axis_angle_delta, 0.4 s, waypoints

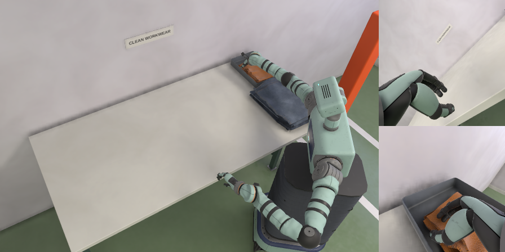R 455 -818 41, 54 -10 -84, -42 -89 -16, 27, tips 12 20 104, 18 59 105, 3 61 105. L 520 228 133, 41 -30 -86, -70 51 -50, 26, tips 13 -20 104, 18 -59 106, 4 -59 105. Base. Camera 590 1148 1554, 8 -66 -75, -99 -15 3

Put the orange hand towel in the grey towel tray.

right position: -0.1 0.0 1.0; gripper: 2.6; thumb: 0.0 0.0 0.0; index: 0.0 0.0 0.0; middle: 0.0 -0.3 0.0
left position: 0.0 0.0 0.0; rotation: -1.00 0.04 -0.07 0.1; gripper: 2.6; thumb: 0.0 0.0 0.0; index: 0.0 0.0 0.0; middle: 0.0 0.0 0.0
base: 0.0 0.0 0.0
